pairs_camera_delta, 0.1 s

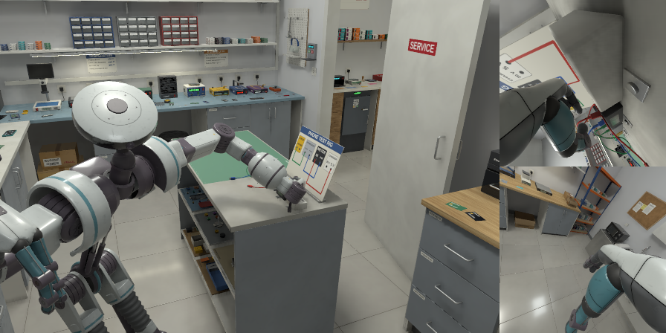R -375 195 639, 0 93 38, 92 15 -37, 119, tips 21 -14 152, 30 130 154, 6 130 155. L 193 76 2048, -53 -24 82, -85 13 -51, 12, tips 24 -36 134, 26 -82 135, 8 -54 92. Base. Camera 1825, 0 -93 -38

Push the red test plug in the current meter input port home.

R: position x=+0 y=+1 z=+0 rotation rx=+0.1 ry=+0.0 rz=+0.0 | L: position x=-2 y=-26 z=-33 rotation rx=-1.0 ry=+4.0 rz=-0.1 grip=-1 thumb thumb_x=+1 thumb_y=+0 thumb_z=-1 index index_x=+0 index_y=+1 index_z=+0 middle middle_x=+0 middle_y=+0 middle_z=+0 | base forward=+0 left=+0 turn_left=+0.0
